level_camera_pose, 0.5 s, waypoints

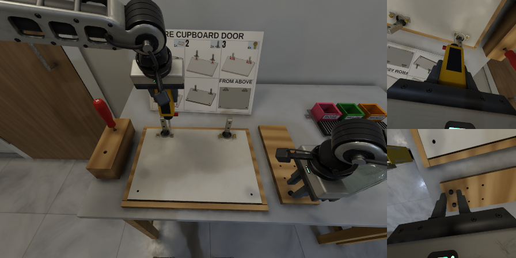R 267 427 157, 0 100 0, 1 0 100, 25. L -78 290 361, 0 94 34, -100 0 -1, 42. Base. Head 0 50. Camera 1320, 0 76 64, 100 0 0
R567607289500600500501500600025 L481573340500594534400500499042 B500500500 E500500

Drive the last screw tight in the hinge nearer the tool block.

R567607289500600500502500600025 L481569340499594534400500497032
